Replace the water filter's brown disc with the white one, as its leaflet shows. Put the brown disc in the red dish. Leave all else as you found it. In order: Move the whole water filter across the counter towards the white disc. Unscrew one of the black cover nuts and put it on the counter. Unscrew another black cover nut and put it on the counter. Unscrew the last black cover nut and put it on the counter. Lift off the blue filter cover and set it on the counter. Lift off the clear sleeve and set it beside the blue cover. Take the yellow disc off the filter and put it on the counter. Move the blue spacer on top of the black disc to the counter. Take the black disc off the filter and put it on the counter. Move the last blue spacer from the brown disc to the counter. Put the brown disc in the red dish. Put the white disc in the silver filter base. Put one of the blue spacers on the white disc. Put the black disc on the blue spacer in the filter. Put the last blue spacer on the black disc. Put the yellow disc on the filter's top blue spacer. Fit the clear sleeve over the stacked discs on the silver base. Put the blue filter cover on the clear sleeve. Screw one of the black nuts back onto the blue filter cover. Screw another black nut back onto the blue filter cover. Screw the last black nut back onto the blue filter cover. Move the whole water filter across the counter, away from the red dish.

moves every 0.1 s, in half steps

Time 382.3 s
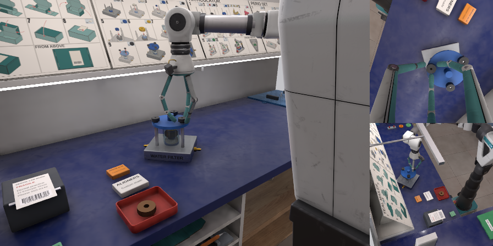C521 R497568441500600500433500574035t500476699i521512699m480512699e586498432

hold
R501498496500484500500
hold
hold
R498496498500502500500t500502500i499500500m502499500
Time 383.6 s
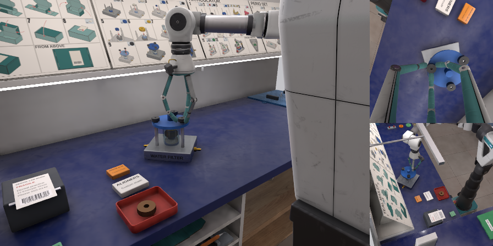C521 R498568441500600500449500586025t500480699i517509700m485509700e586498432

R498498498500646500500t500511497i488494495m512493496
R500496498500650500500i488496496
R500496498500650500500t500511497i487496496m512491495
R498496498500650500500t500513496i485495495m514490494
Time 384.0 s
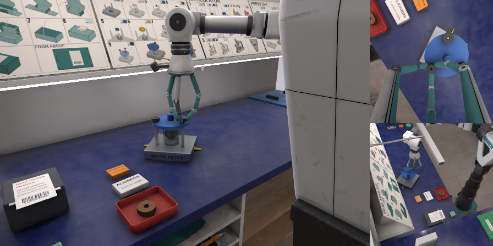C521 R498568441500600500534501594022t500482699i516507699m486509699e586499432

R498496498500650500500t500514495i483494494m516489493
R498496498500650500500
R500496498500650498500t500513496
R500496498500650498500
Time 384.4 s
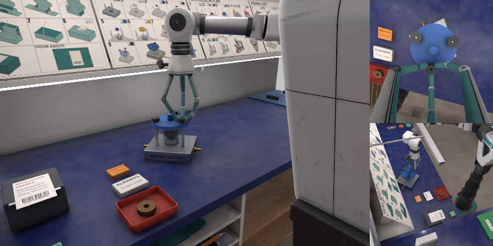C521 R497568441500600499594500533021t500483698i515508699m485509699e586500432

R500496498502650500500
R500496498502650500500e502500500
R500496498502650500500
R500496498500650500500
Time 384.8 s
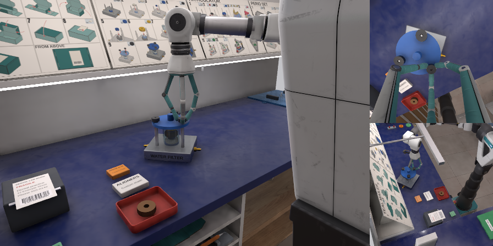C521 R497568441500600500585500447021t500483698i515508699m485509699e586501432

R500496498500650500500
R500496498500650500500
R500496498500650500500
R498496498500650500500
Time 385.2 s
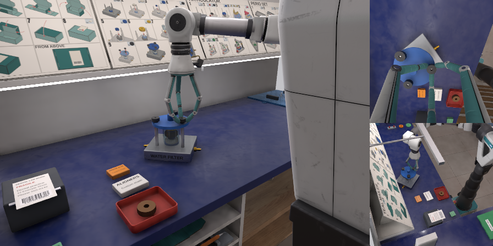C521 R498568441500600500512500401021t500484698i515509699m485510699e586502432

R498494498500650500500
R498494498500650500500t500511497i483492494m517486493
R498496498500650500500
R498494498500650500500
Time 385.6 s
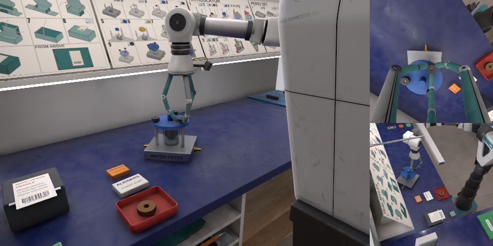C521 R498568441500600500430500429021t500484699i516508699m486509699e586504431

R500494498500642500500i481493493m515486493
R500496498500600500500
R500496498500552500500
hold
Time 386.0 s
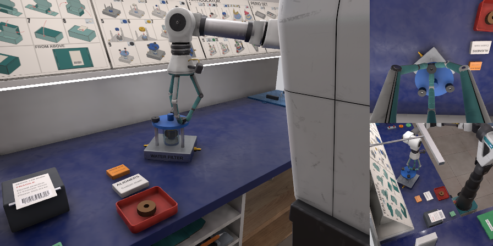C521 R498568441500600500401500486021t500483699i516508699m486509699e586506431

hold
hold
R500494498502496500500t500509497i486496495m512490495
R500494498502492500500t500503499i495498499m504497499
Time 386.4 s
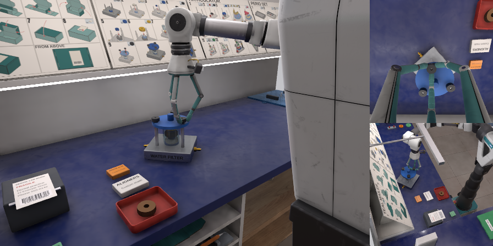C521 R498568441500600500401500487022t500483699i516508699m486509699e586506431

R500494498500478500500t500499500i501500500m499500500
R498496498500458500500t500499500i501500500m499501500
R498496498500420498500t500498500i501501500m499501500
R498498498500386498500t500498500i502501500m498501500
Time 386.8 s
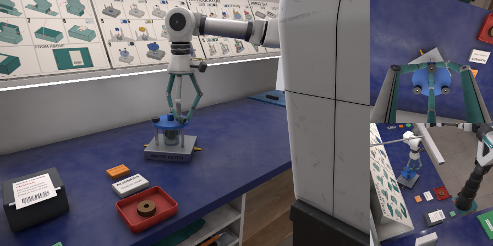C521 R498568441500600500410500457026t500481699i518510700m484510700e586505431

R498498498500362500500t500496500i503502500m497502500
R501498496500352500500t500498500e504484503
R501498496500350500500t500499500m497501500
R501496496500350500500t500499500
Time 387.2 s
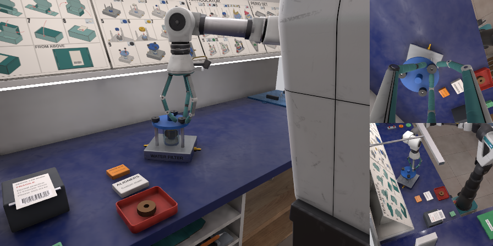C521 R498568441500600500474500403033t500478699i521511700m480512700e586503432

R499498496500350500500
R498498498500350500500
R501498496500350500500
R501496496500352500500
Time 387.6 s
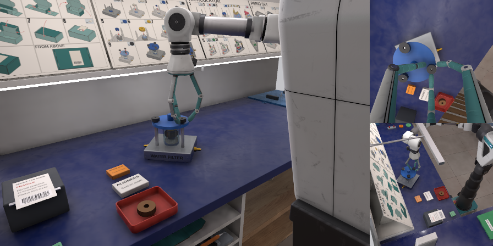C521 R497568441500600500550500413034t500477699i521511700m480512700e585502432

R501496496500352500500
R498496498500350502500
R498498498500350500500
R500498498500350500500
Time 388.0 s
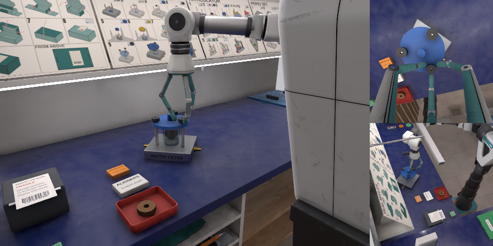C521 R498568441500600500600500495034t500477699i521511700m480512700e586500432

R501498496500350500500
R501498496500350500500
R499496496500350502500
R498496498500350500500
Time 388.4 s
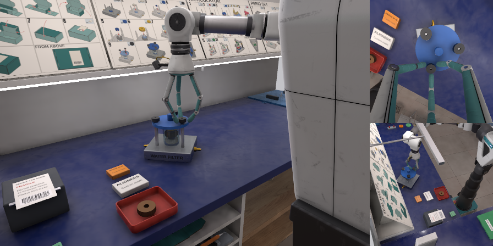C521 R498568441500600500566500575034t500477699i521511700m480512700e586499432

R498498498500350500500
R501498496500350500500
R501498496500352500500
R501496496500352500500
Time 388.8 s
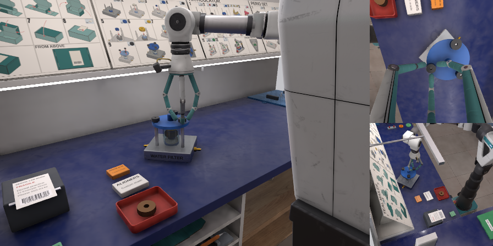C521 R498568441500600500483500599034t500477699i521511700m480512700e586499432

R499498496500350500500e504492501
R499498496500358500500
R498498498500400500500
R500496498500448500500
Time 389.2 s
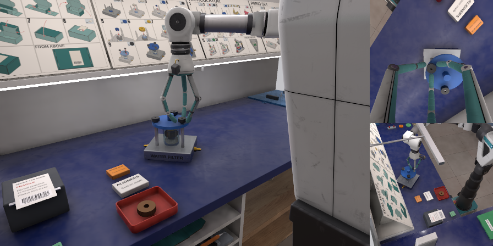C521 R498568441500600500421500561034t500477699i521511700m480512700e586497432

hold
hold
hold
R499498496500504500500t500502501i497499500m503498500
R499498496500506500500t500504501i495498500m505497500
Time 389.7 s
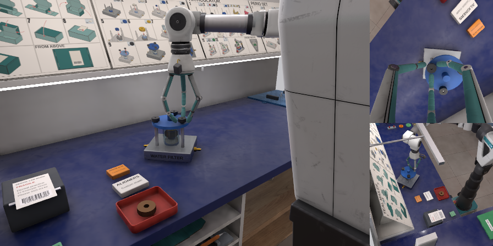C521 R498568441500600500419500559033t500477699i520511700m480512700e586497432

R499498496500508500500t500504500
R498498498500510500500t500506500i496497500m505497500
R500498498500512500500t500506500i499500500m505497500
R500498498500522500500t500501499i498499499m502499499
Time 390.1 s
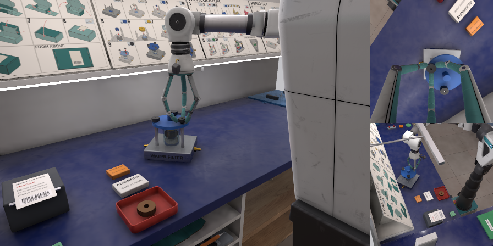C521 R498568441500600500422500563024t500482700i517509700m485509700e586497432

R500498498500560500500t500506497i491495497m508495497
R498498498500602500500t500510496i485492495m512492495
R498498498500634500500
R499496496502646498500i486495495
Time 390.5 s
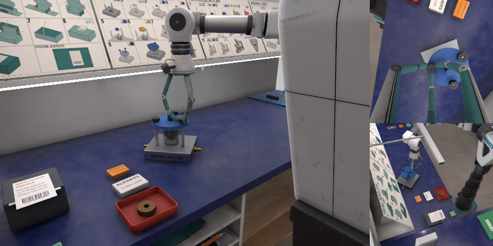C521 R498568441500600499461500592022t500482699i516508699m486509700e586498432

R499496496502650498500t500510497i485495495m512491495
R498496498500650500500t500512496i484494494m513490494e500502500
R500496498500650500500t500513496i483492494m515489494
R500496498500650500500t500514496i483491494m517489493
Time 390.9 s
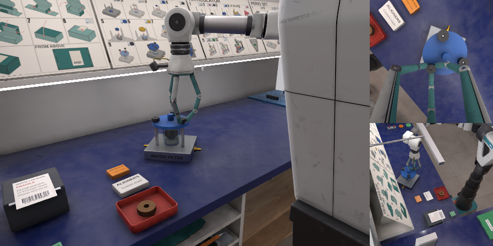C521 R498568441500600500548500588022t500482699i515509699m486508700e586499432

R500496498502650500500
R500496498502650500500
R500496498502650500500
R498498498500650500500
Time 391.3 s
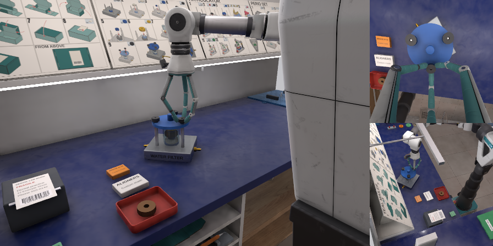C521 R498568441500600500598500518021t500482699i515509699m486508700e586500432

R498496498500650500500
R500496498500650500500
R500496498500650500500
R500498498500650500500e500500500
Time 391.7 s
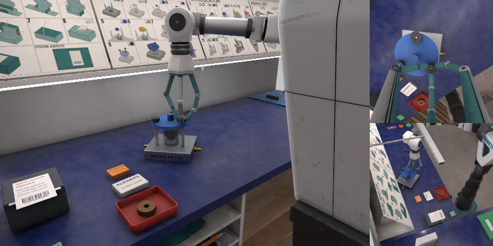C521 R498568441500600499576500435021t500483699i515509699m486509700e586502432

R500496498500650500500
R500496498500650498500
R500496498500650498500
R500498498500650498500t500512496i482491493m517487492
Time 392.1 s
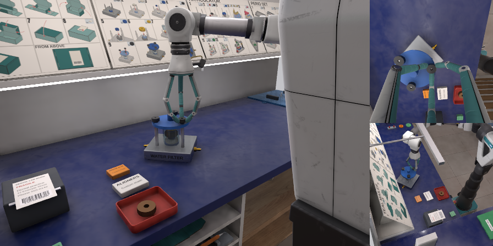C521 R497568441500600499497499400021t500484699i515509699m486509700e586502432

R500498498502650500500
R500496498502650500500
R500496498502650500500
R500496498500642500500
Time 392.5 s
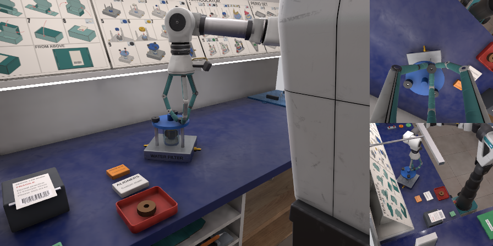C521 R497568441500600500420500440021t500483699i515510699m486509699e586504431

R500496498500600500500
R500496498500552500500
hold
hold
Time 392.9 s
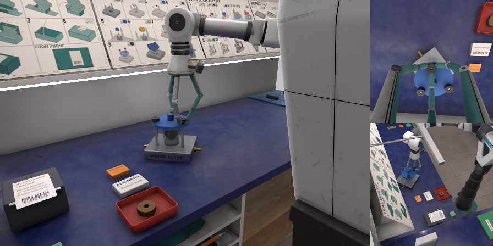C521 R497568441500600500402500480021t500483699i515510699m487509699e586505431

hold
R500496498500498500500t500509497i486492495m512490495
R500496498500492500500t500503499i495497498m504496498
R500496498500478500500t500499500i501500500m499500500
R500496498500460500500t500499500i501501500m499501500
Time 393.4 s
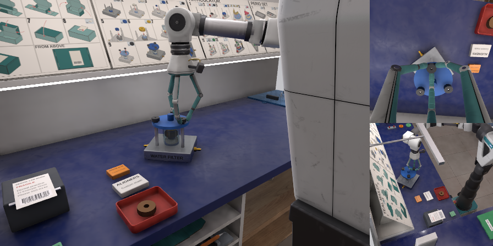C521 R497568441500600500403500476024t500482699i517510700m486510699e586505431

R500496498500422500500t500498500i501501500m499501500
R501498496500386500500t500498500i501501500m498501500
R499498496502362500500t500496500i503502500m497502500
R499498496502352500500t500497500
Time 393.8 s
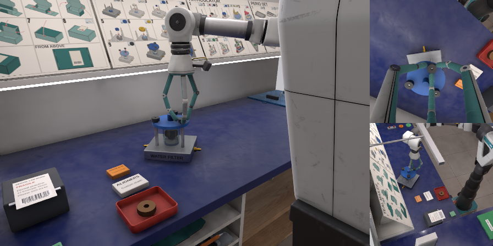C521 R498568441500600500432500427029t500479699i519512700m483511700e586504431

R499498496500350500500i502501500m498501500
R501498496500350500500m498501500
R501498496500350500500t500499500i500499500m498500500
R500498498502350500500
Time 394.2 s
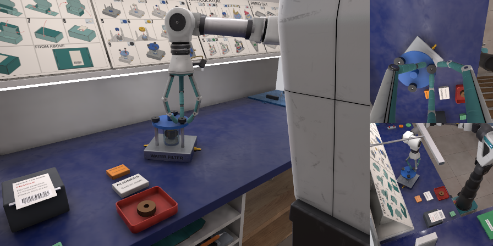C521 R498568441500600500514500401034t500477699i521513700m480512700e586503432

R498496498500350500500
R499496496500352500500
R499498496500352500500
R499498496500350500500
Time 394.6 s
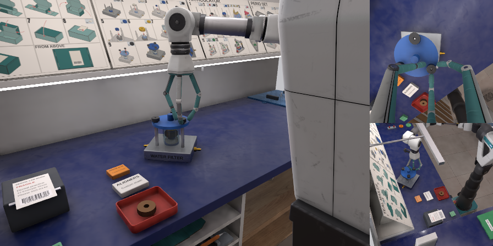C521 R497568441500600500586500449035t500476699i521512700m480512700e586501432

R501498496500350500500e506488501
R498496498500350500500
R500498498500350500500
R498496498500350500500
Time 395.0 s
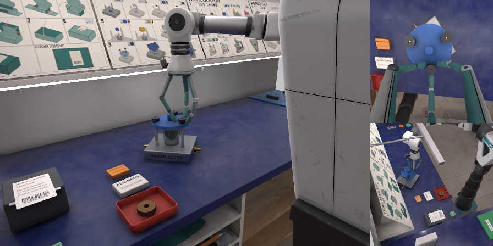C521 R498568441500600500594500535035t500476699i521512700m480512700e586499432

R501498496500350500500
R501498496500350500500
R501498496500350500500
R499496496500352500500
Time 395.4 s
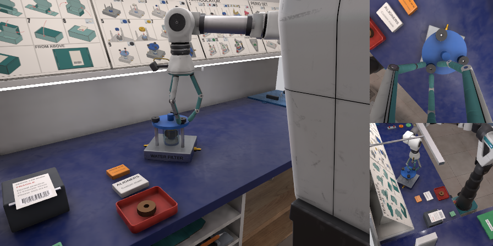C521 R498568441500600500531500595035t500476699i521512700m480512700e586498432

R499496496500352500500
R498498498500350500500
R500498498500350500500
R500498498500358500500
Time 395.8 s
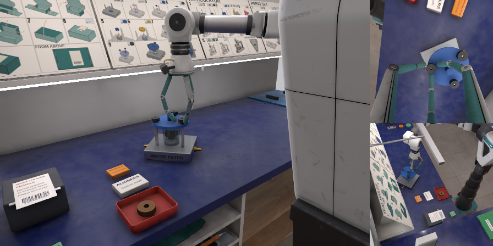C521 R498568441500600500446500584035t500476699i521512700m480512700e586498432

R499496496500400500500
R499496496500448500500
hold
hold
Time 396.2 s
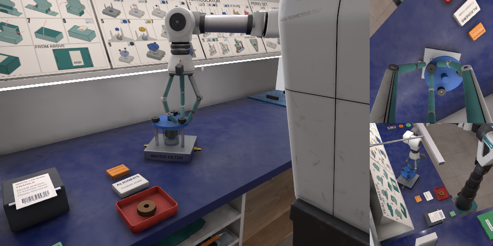C521 R497568441500600500415500552035t500476699i521512700m480512700e586497432

R500498498
Rt500502501i497498500m502498500
R500498498500502500500t500504501i495497500m504497500
R498498498500506500500t500505500i495497500m504497500
R499498496500510500500t500506500i495497500m505498500
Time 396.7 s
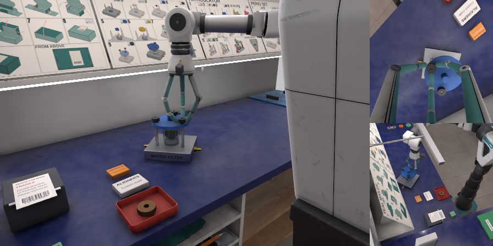C521 R498568441500600500415500553027t500480700i517510700m483509700e586497432

R499498496500512500500t500506500i499499500m505498500
R501498496500512500500t500501500i500500499m505498500
R500498498500520500500t500505498i493496497m505497498
R498498498500556500500t500509496i485492495m510493495
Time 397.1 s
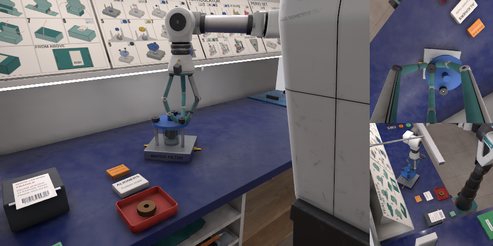C521 R498568441500600500420500560024t500482700i517510700m486509700e586498432

R498498498500598500500t500511496i484491495m511491495
R499496496500630500500i485492495e502500500
R501496496500640500500i487493496
R501496496500642500500
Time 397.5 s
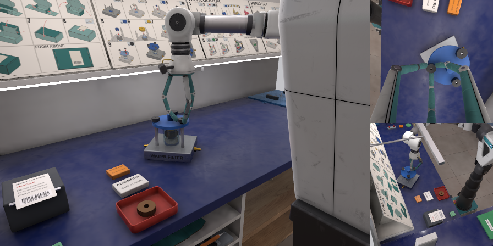C521 R498568441500600500473500596022t500482699i515509699m486509699e586498432

R498496498500642500500t500512496i485492495m512491495
R498496498500644500500i486492495
R498496498500644500500t500511497i487493496m511492496
R498496498500644500500t500512496i486492495m513491495
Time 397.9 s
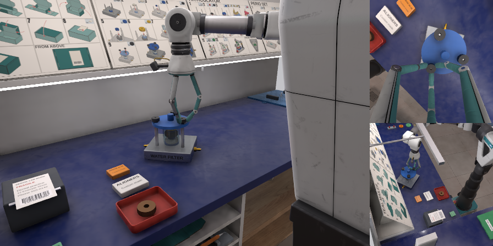C521 R498568441500600500555501583021t500482699i515509699m486508699e586499432

R498496498500644500500t500514496i485491494m515490494
R498498498500644498500t500515495i483489493m517488493
R498496498500644498500
R498496498502644500500i484489494
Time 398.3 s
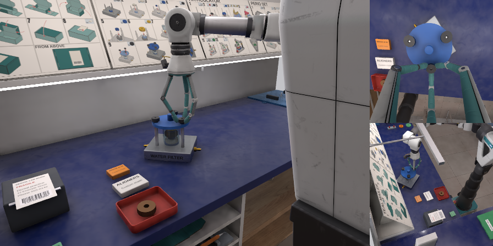C521 R498568441500600499599500513021t500483699i514509699m486508699e586500432

R498496498502644500500e506504499
R500496498502644500500
R500496500500644500500
R500496500500644500500
